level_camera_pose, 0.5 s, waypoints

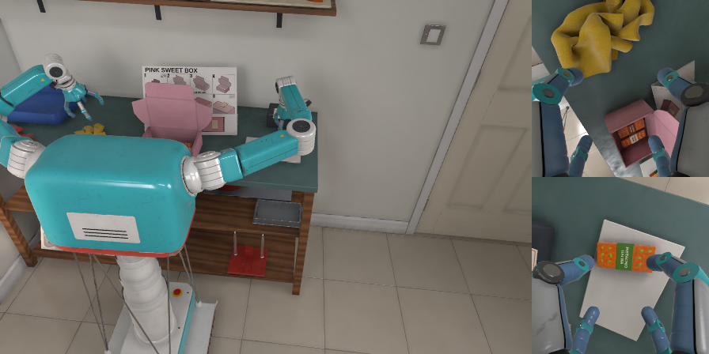R 119 854 1373, 11 97 21, -54 24 -81, 77, tips 0 -45 123, 45 0 123, 0 45 123, -45 0 123. L -677 769 1331, 17 94 30, -43 -21 88, 104, tips 0 58 123, 59 0 123, 0 -59 123, -59 0 123. Base. Camera 983, 2 63 77, 100 -3 0
R530714593511597521446524419077t500500500i500500500m500500500r500500500 L331692583517594530457479588104t500500500i500500500m500500500r500500500 B500500500

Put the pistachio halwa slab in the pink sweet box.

R532737597500600499442499419095t500491500i510500500m500509500r491500500 L331692583517594531457479588104
